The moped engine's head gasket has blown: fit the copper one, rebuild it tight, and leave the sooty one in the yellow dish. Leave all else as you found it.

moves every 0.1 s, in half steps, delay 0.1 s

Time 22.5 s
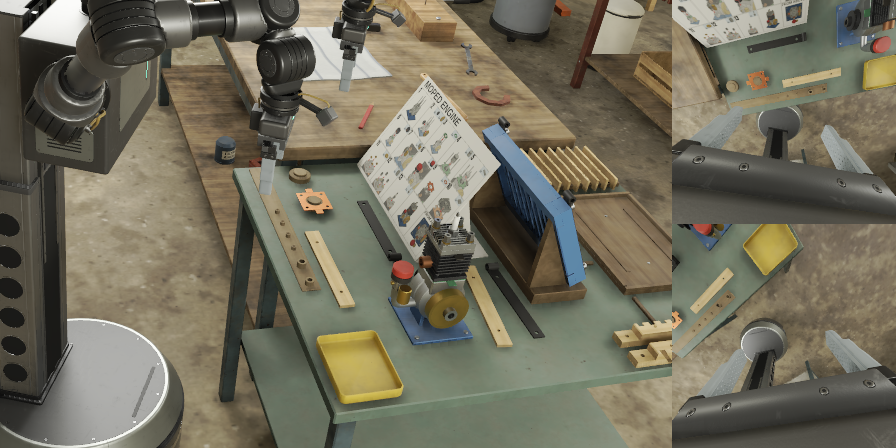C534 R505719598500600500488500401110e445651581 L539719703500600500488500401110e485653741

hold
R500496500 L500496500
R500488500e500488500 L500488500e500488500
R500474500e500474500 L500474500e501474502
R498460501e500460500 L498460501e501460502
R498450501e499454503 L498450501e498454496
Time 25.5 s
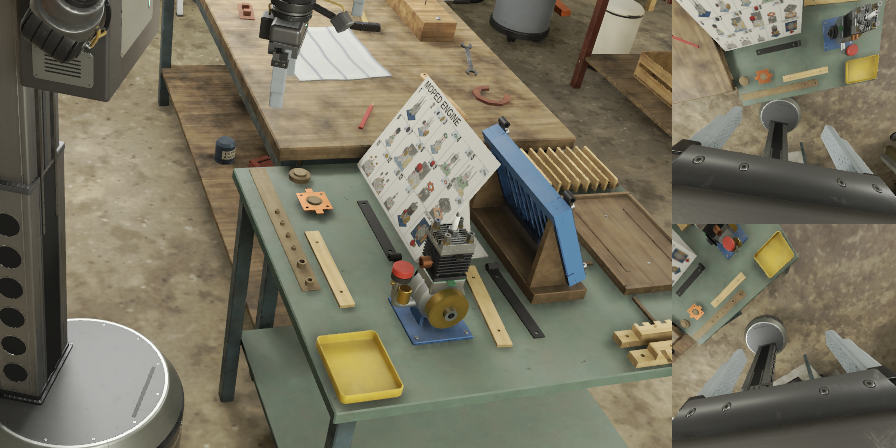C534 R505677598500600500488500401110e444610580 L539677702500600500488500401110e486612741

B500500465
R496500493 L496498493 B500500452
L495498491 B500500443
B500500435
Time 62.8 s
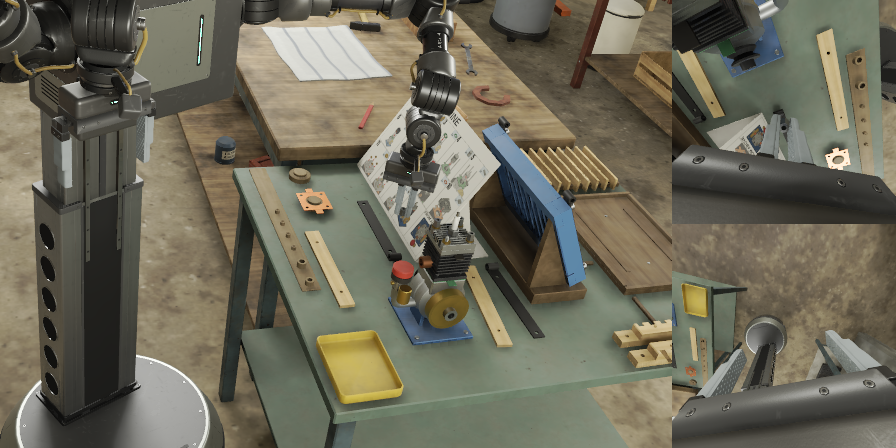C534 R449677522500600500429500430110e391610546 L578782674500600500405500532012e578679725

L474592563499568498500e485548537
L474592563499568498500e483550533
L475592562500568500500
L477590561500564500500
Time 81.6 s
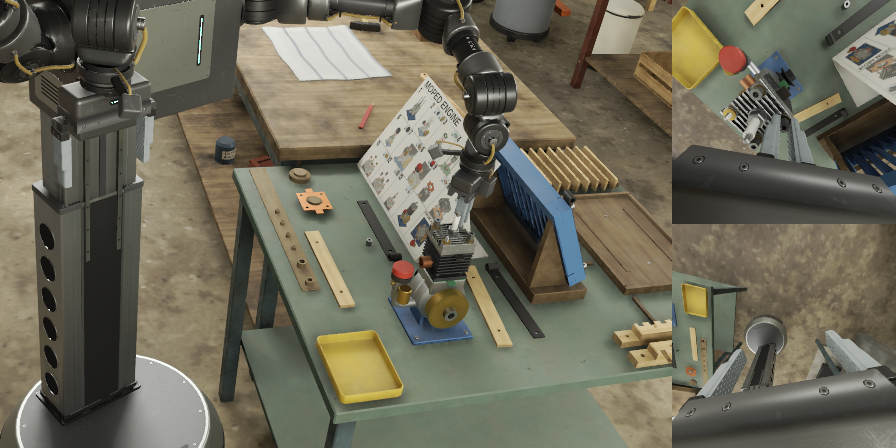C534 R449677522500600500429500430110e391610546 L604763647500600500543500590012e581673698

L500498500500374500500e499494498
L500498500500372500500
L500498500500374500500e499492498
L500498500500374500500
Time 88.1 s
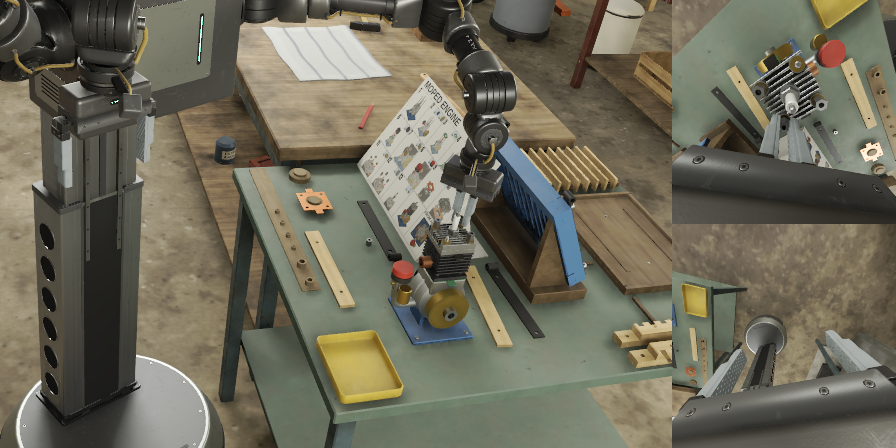C534 R449677522500600500429500430110e391609545 L604763647500600500407500537012e581672698

L500500500500374500500
L500500500500374500500e500498500
L500498500500372500500
L500498500500374500500e500504500
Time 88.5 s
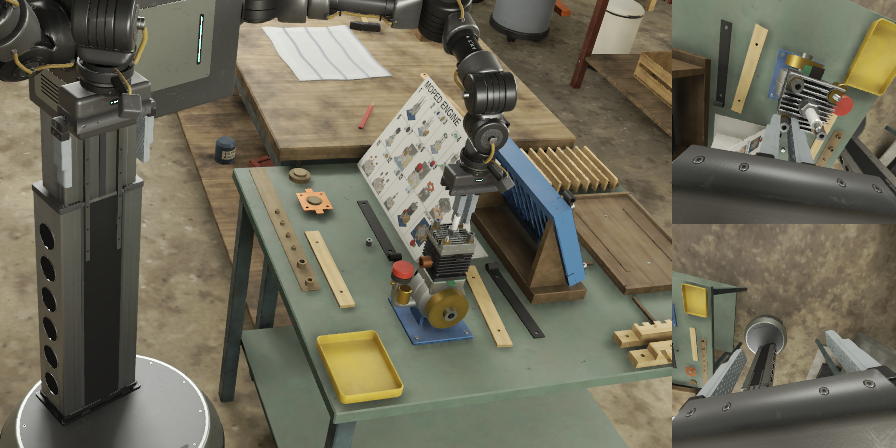C534 R449677522500600500429500430110e391609545 L604763647500600500412500452012e581672698

L500500500500372500500e500500500
L500500500500382500510
L500500500500424500509
L500500500500468500500
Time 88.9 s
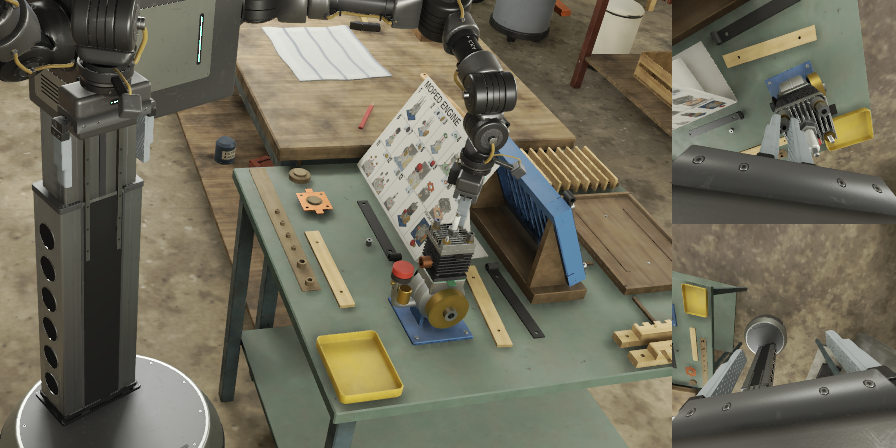C534 R449677522500600500429500430110e391610545 L604763647500600500478500402012e581673698

hold
hold
hold
L500500500500500500500
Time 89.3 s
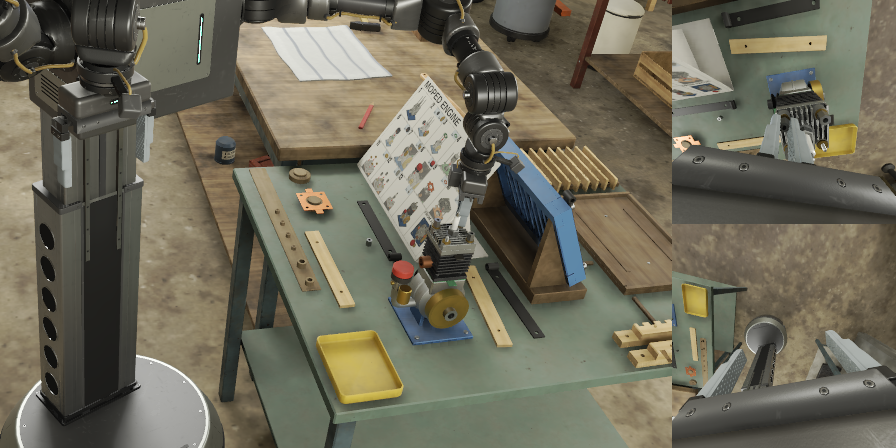C534 R449677522500600500429500430110e391610545 L604763646500600500492500400015e581674698

hold
L500498500500508500500
L500498500500548500500e499486498
L500500500500592500500
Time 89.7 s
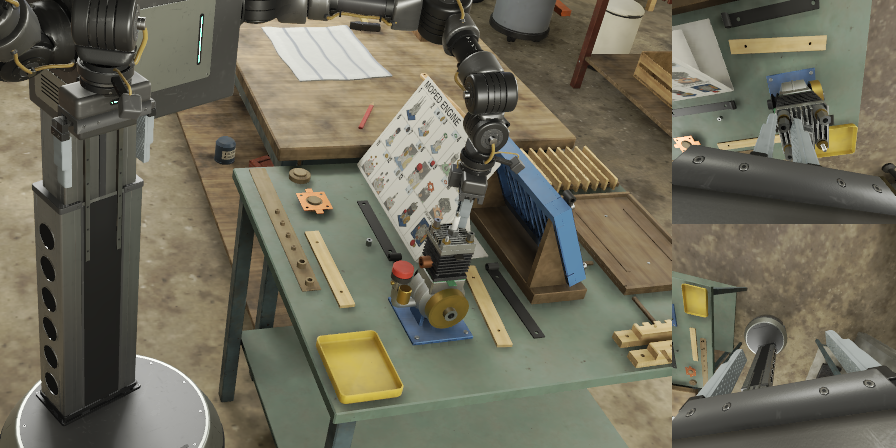C534 R449677522500600500429500430110e391610545 L604763646500600500491500400021e581674698

L500500500500620500500
L498500501500626500500
L498500501500626500500e498480496
L500500500500626500500
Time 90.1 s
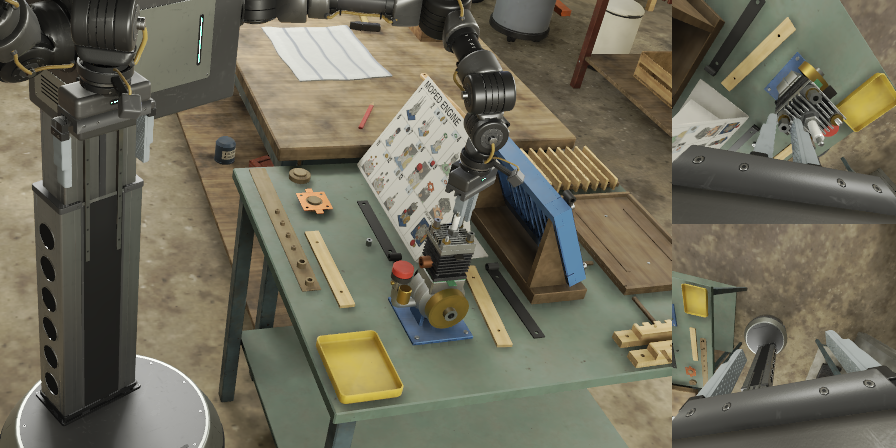C534 R449677522500600500429500430110e391610546 L604763647500600500427500432021e581671698

L500498500500628500500
L500500500500624500500
L500498500500626500500e499494498
L500500500500626500500e500500500
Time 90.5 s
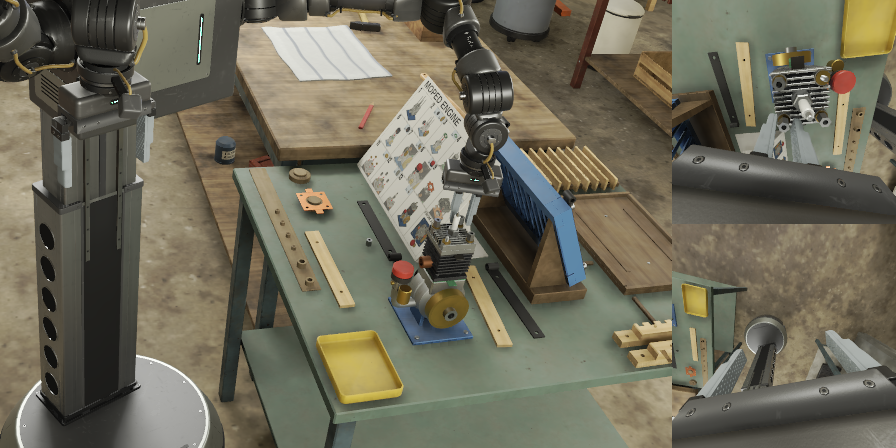C534 R449677522500600500429500430110e391610545 L604763646500600500401500512021e580667697

L500500500500626500500e501506502
L500500500500626500500
L498500501500626500500
L500498500500628500500e500500500
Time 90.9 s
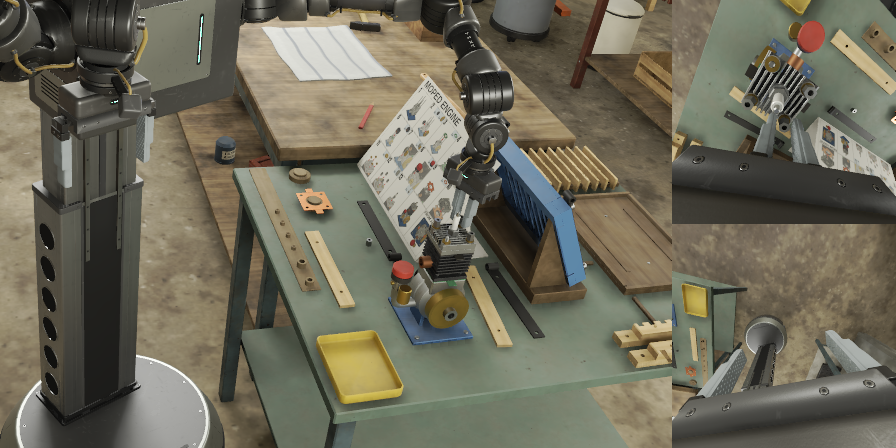C534 R449677522500600500429500430110e391610545 L604763647500600500454500589021e580666696

L500498500500626500500
L500500500500626500500e501506502
L500500500500626500500
L501500502500626500500e501506502
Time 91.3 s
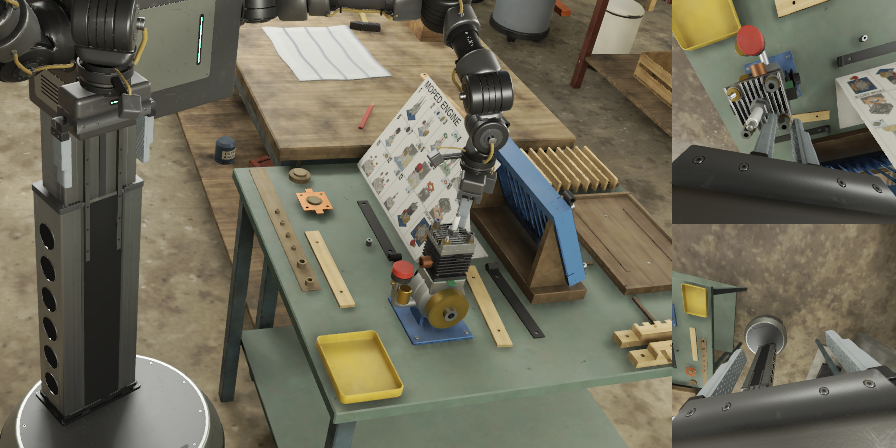C534 R449677522500600500429500430110e391610545 L604763646500600500539500592021e580667696

L500500500500626500500
L498500501500628500500e501506506
L500500500500626500500
L500500500500626500500e500500500
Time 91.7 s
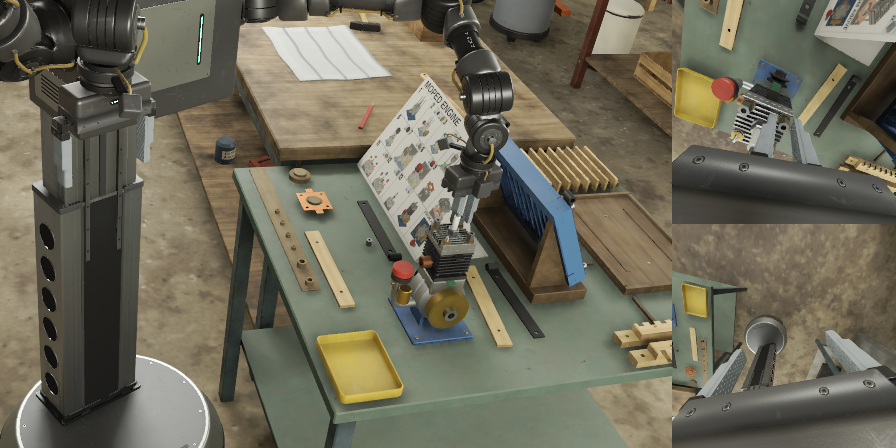C534 R449677522500600500429500430110e391610545 L604763646500600500592500539021e580667696

L500500500500628500500
L498500501498618501479e501504506
L500500500500578500500
L500500500500534500500
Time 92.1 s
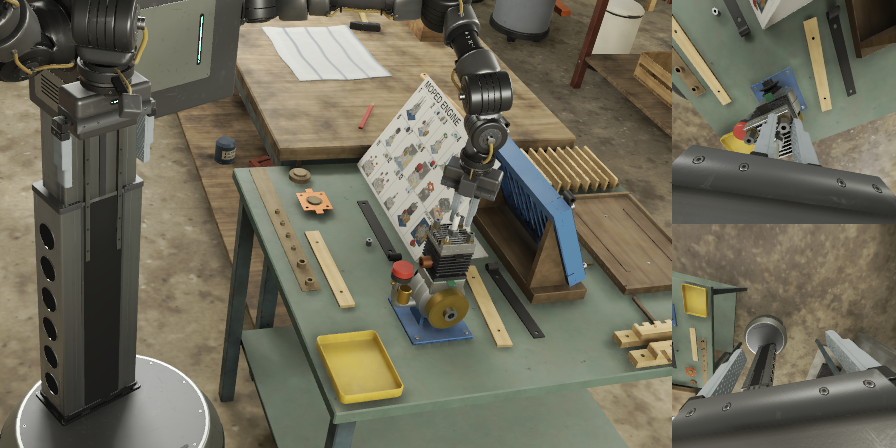C534 R449677522500600500429500430110e391610545 L604763646500600500590500456021e580667696

hold
L500500500500492500500
L500498500500450500500
L500498500500406500500
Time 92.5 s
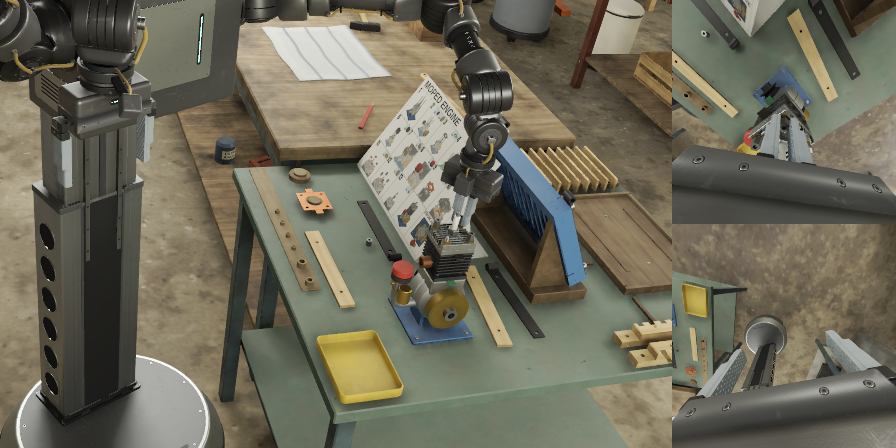C534 R449677522500600500429500430110e391610545 L604763646500600500585500447012e580668697

L500498500500380500500
L500498500500374500500
L500498500500374500500
L500498500500374500500e500502500
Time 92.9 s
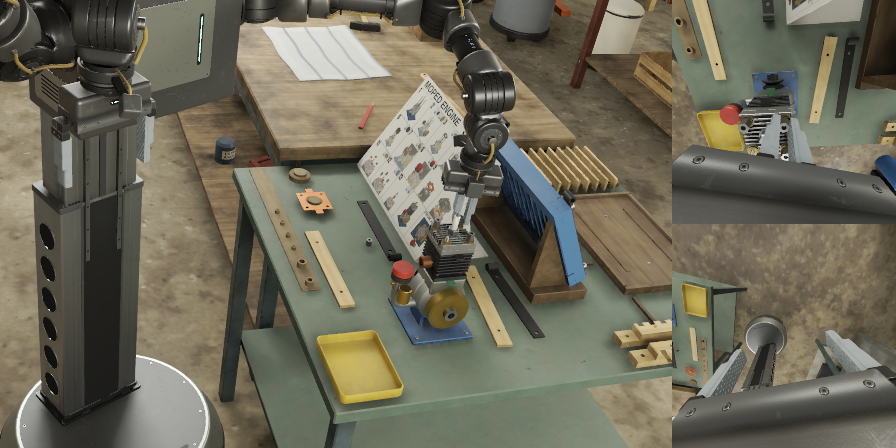C534 R449677522500600500429500430110e391610545 L604763647500600500599500514012e581671698

L500498500500374500500
L500496500500374500500e499492498
L500496500500374500500
L500496500500374500500e500498500
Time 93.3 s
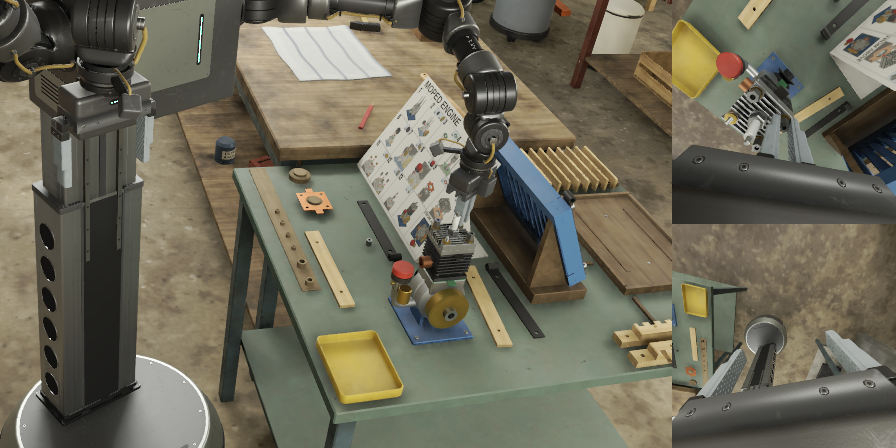C534 R449677522500600500429500430110e391610545 L604763647500600500552500585012e581672698

L500496500500372500500e500500500
L500496500500372500500e500496500
L500496500500374500500e499492498
L500496500500374500500
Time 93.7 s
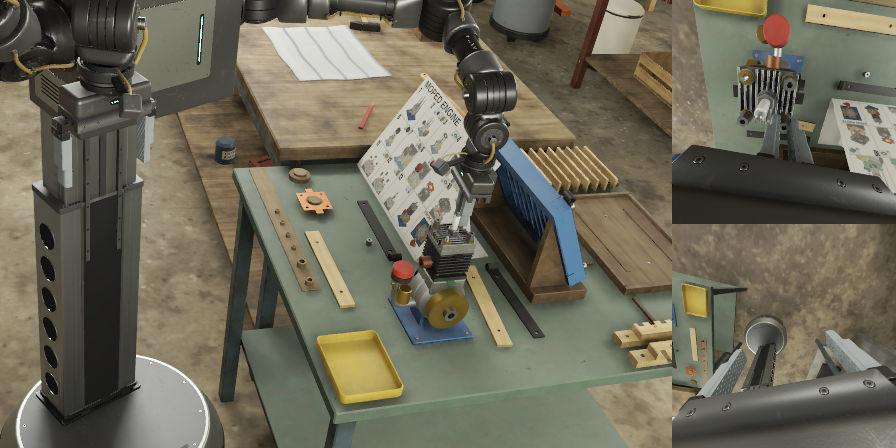C534 R449677522500600500429500430110e391610545 L604763646500600500468500595012e581672698

L500496500500374500500e499494498
L500494500500374500500
L500494500500374500500e499492498
L500494500500372500500
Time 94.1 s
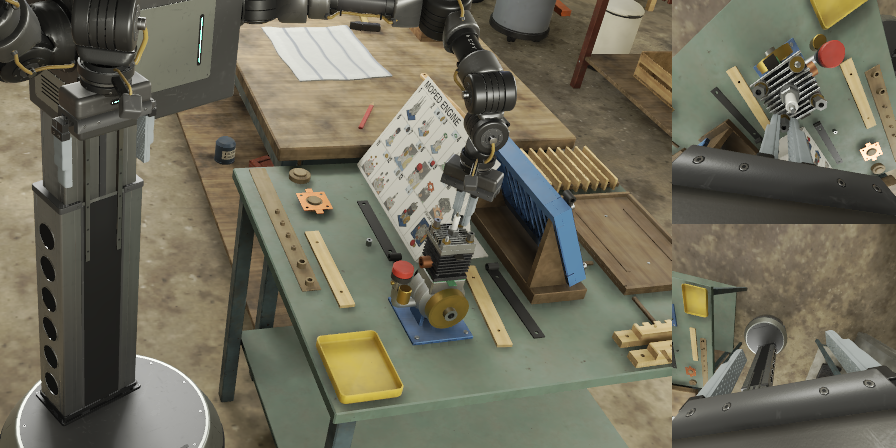C534 R449677522500600500429500430110e391610546 L604763646500600500404500527012e581672698

L500494500500372500500e500498500
L500494500500374500500e500498500
L500494500500376500500e500498500
L500494500500374500500e499492498
